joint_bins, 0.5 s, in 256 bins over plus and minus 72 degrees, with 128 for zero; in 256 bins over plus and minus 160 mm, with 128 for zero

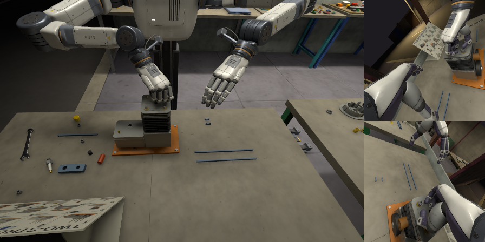R joints 73 39 -82 117 56 -63 37, 492 -33 216, 0 0 -100, 71 70 0, 8, tips 18 31 106, 18 64 108, 6 43 74, -10 40 66, -21 39 60. L joints 103 59 -110 114 81 -33 15, 546 153 273, 12 -12 -98, -69 70 -17, 96, tips 15 19 119, 21 -112 121, 4 -112 122, -12 -113 118, -28 -111 98. Torso joints 730. Base. Camera 992 -19 626, -69 10 -72, 9 99 5

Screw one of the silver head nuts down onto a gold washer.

129 129 128 125 136 133 114 20 128 128 128 128 128 128 128 128 128 128 128 128 128 128 128 128 128 128 128 128 128 128 255 128 128 128 128 128 128 128 128 128 128 128 128 128 128 128 128 128 128 128
